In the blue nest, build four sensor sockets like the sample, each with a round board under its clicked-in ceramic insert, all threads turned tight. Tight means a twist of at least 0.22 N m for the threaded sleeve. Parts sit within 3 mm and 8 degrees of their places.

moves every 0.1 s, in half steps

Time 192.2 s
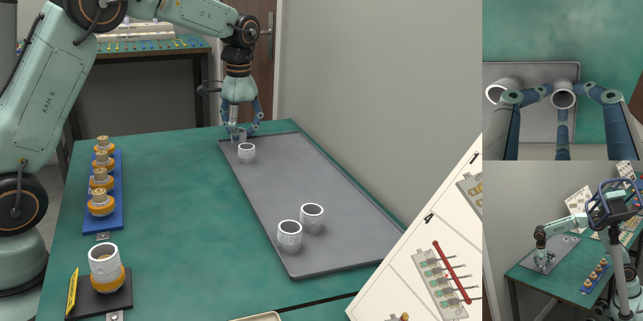C528 R498602479500600500526500597038t500474646i524514646m477514646e436518422

Rt500504500m504498500
Rt500501499i498499499m503498499
Rt500506497i492496496m508495496
Rt500510495i486492493m513492493
R500496500t500510496i488493494m512493494
R500490500500498500500i489494495
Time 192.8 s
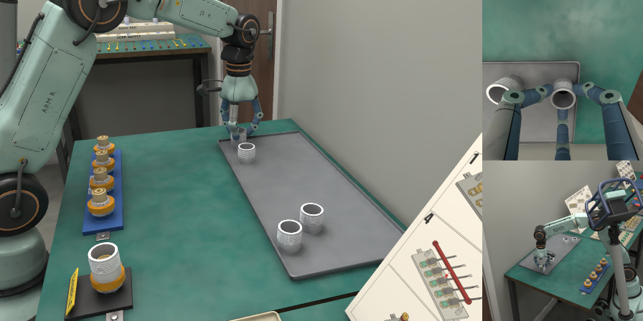C528 R498602479500600500526500597034t500475646i522513646m479512646e436518422

R497478499500488500500t500509497
R493464498500472500500
R476452494500454500500
R455448489500440500500
R435450482500430500500i488493495
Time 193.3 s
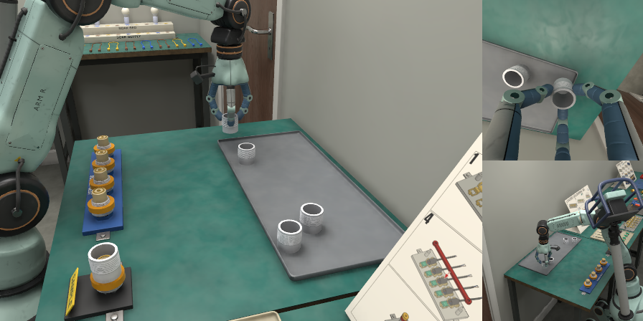C528 R493592477501600500493500600034t500475646i522513646m479512646e431514418

R419456479501428502500t500511496i487492494m513492494
R408464477499428503500
R404472477498426501500
R403480475500426500500
R403484475501428502500
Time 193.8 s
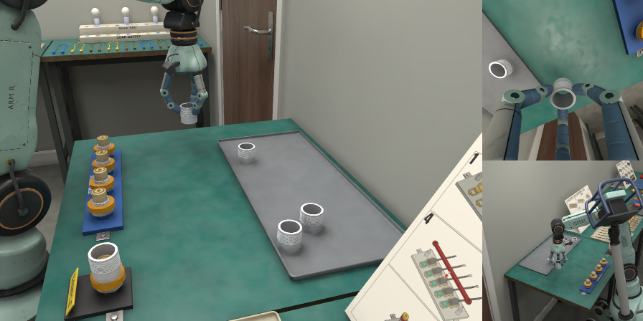C528 R468583471501600500431501572034t500475646i522513646m479512646e415507403

R401488475501428502500
R401492475499428503500
R400494474499428503500
R403498475501428502500
R404502477501428502500
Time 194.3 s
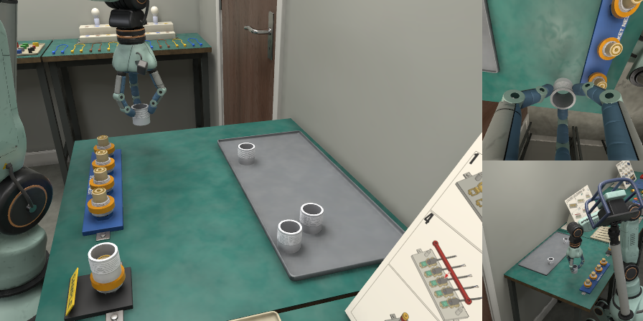C528 R438581463501600500400501505034t500475646i522513646m479512646e407505385

R408504477499428503500
R419508479499426503500
R436510484501428502500
R453512490501428502500
R469514492499426503500
